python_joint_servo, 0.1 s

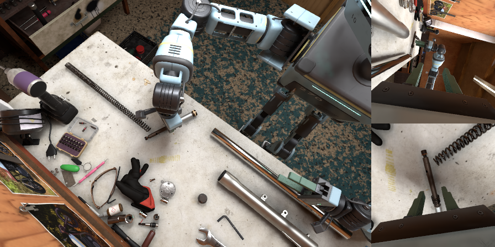R joints 142 60 -110 91 -80 88 51, 544 -405 41, 2 0 -100, -38 -92 -1, 42. L joints 94 46 -66 118 -46 16 34, 484 0 151, 17 -98 5, -1 5 100, 50. Torso joints 356. Camera 742 -214 779, -31 -18 -94, -61 79 5
right.servo_j([2.481, 1.045, -1.912, 1.580, -1.402, 1.537, 0.894])
right.gripper.move(0.042)
left.servo_j([1.637, 0.799, -1.157, 2.059, -0.811, 0.276, 0.585])
left.gripper.move(0.050)
torso.move(0.356)

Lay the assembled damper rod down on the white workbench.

right.servo_j([2.562, 0.992, -1.931, 1.480, -1.347, 1.601, 0.841])
right.gripper.move(0.080)
left.servo_j([1.642, 0.801, -1.157, 2.060, -0.811, 0.276, 0.589])
torso.move(0.355)
